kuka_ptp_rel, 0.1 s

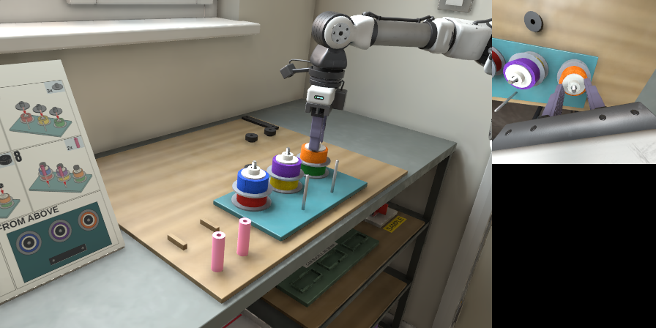R joints 73 100 -82 127 102 -90 32, 611 -52 94, 0 0 -100, 39 -92 0, 38. Torso joints 563. Base. Camera 185 676 404, 59 -70 -41, -74 -67 7

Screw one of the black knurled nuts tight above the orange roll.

PTP_REL {A1 -0.03, A2 0.50, A3 1.34, A4 -0.52, A5 1.20, A6 -0.85, A7 -0.73}
GRIP(48.3)
